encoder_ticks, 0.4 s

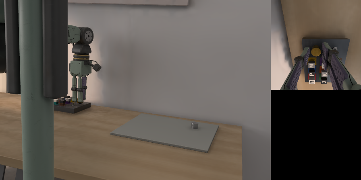R joints -51 96 97 66 82 87 77, 836 194 771, 0 0 -100, -100 3 0, 32. Torso joints 582. Base. Camera -241 -390 1027, 94 30 -18, 32 -95 6
1471,3140,3147,2805,2976,3032,2921,32,582,0,0,2048

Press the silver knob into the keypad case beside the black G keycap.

1472,3158,3136,2814,2965,3048,2910,32,582,0,0,2048
